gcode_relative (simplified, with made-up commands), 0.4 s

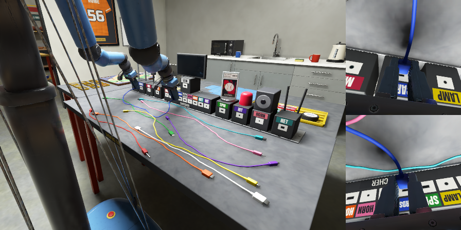R 539 74 68, 42 0 -91, 0 100 -1, 19. L 538 461 67, 42 0 -91, -1 100 -1, 19. Base. Camera -172 -624 377, 65 65 -39, 71 -71 -1

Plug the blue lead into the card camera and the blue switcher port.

T1 G91 G1 X1.0 Y-0.4 Z-4.2 A0.0 B0.0 C0.0 S0.0
T2 G91 G1 X1.2 Y-0.8 Z-3.8 A0.2 B-0.3 C-0.5 S0.0
